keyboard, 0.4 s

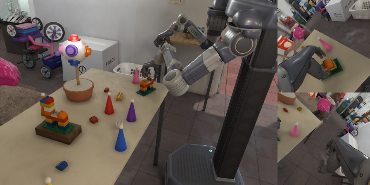R 188 472 1486, 0 100 0, -96 0 28, 26, tips 16 19 107, 16 75 108, 6 44 74, -10 40 66, -21 39 60. L 101 582 1240, -1 100 2, 78 2 -63, 53, tips 15 -12 124, 24 -81 125, 6 -80 125, -10 -40 59, -21 -39 54. Base. Camera 1422, 3 49 87, 100 -5 0

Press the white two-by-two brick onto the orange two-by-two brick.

L> a37 r27 s52 e8 z4 ring 0 0 1 little 0 -1 2
